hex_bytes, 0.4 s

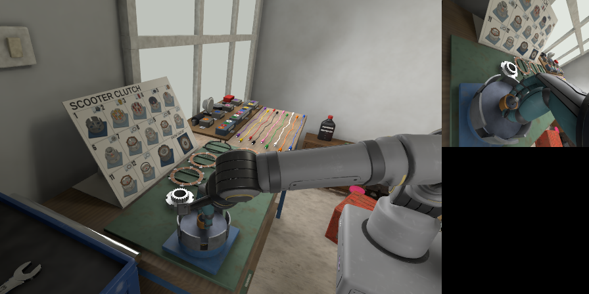R -5 380 405, -3 100 3, -26 -4 97, 26, tips 13 20 104, 20 59 106, 6 58 105. Base. Camera 1279, 3 45 89, 100 -7 0

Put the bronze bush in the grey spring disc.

7FD7FE809800800800B267FC76E81980B84F80F802842813800800800
